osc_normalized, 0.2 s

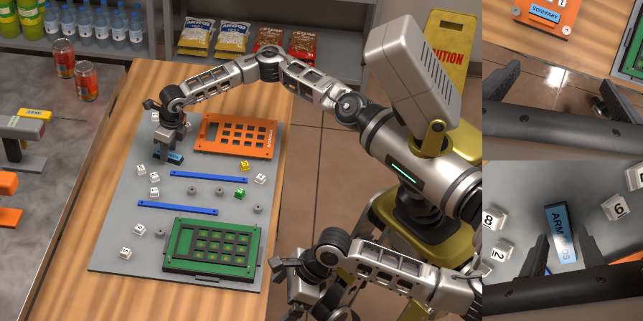R 368 -617 38, 6 -10 -99, -87 -49 0, 40. L 540 64 234, 33 -27 -90, -64 -77 0, 110. Base. Camera 1146 654 1472, -45 -55 -70, -79 61 3

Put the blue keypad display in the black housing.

[-0.001, -0.001, -0.028, 0.000, 0.000, 0.000, 1.00, 0.000, 0.000, 0.000, 0.000, 0.000, 0.000, -1.00, 0.000, 0.000, 0.000]
